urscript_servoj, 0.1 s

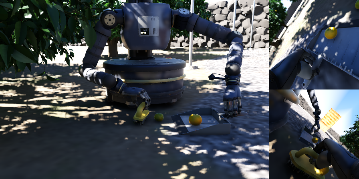R joints -8 27 -16 106 76 -49 -68, 401 -95 66, 22 38 -90, 34 83 43, 10, tips 15 32 124, 21 57 125, 4 57 124, -12 55 121, -28 70 109. L joints 52 55 -85 88 59 -26 0, 550 278 50, 9 11 -99, -76 65 0, 18, tips 17 -30 124, 21 -67 126, 4 -60 125, -12 -57 120, -27 -58 109. Torso joints 15. Camera 1510 -369 409, -96 19 -21, 20 98 -1
servoj([-0.1479, 0.4681, -0.2863, 1.8557, 1.3245, -0.8591, -1.1827]) # right
rq_move(229) # right
set_thumb([0.015, 0.032, 0.124]) # right
set_index([0.021, 0.057, 0.125]) # right
set_middle([0.004, 0.057, 0.124]) # right
set_ring([-0.012, 0.055, 0.121]) # right
set_little([-0.028, 0.070, 0.109]) # right
servoj([0.9055, 0.9666, -1.4815, 1.5317, 1.0284, -0.4527, 0.0033]) # left
rq_move(207) # left
set_thumb([0.017, -0.030, 0.124]) # left
set_index([0.021, -0.067, 0.126]) # left
set_middle([0.004, -0.060, 0.125]) # left
set_ring([-0.012, -0.057, 0.120]) # left
set_little([-0.027, -0.058, 0.109]) # left
set_torso([0.015])

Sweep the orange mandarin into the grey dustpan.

servoj([-0.0874, 0.5071, -0.3254, 1.9008, 1.1527, -0.9806, -0.9821]) # right
rq_move(138) # right
set_thumb([0.015, 0.011, 0.123]) # right
set_index([0.021, 0.073, 0.125]) # right
set_middle([0.004, 0.071, 0.125]) # right
set_ring([-0.012, 0.073, 0.122]) # right
set_little([-0.028, 0.079, 0.109]) # right
servoj([0.9176, 0.9627, -1.5011, 1.5191, 1.0802, -0.4368, -0.0610]) # left
rq_move(246) # left
set_thumb([0.009, -0.052, 0.116]) # left
set_index([0.021, -0.047, 0.120]) # left
set_middle([0.004, -0.057, 0.123]) # left
set_little([-0.027, -0.059, 0.109]) # left
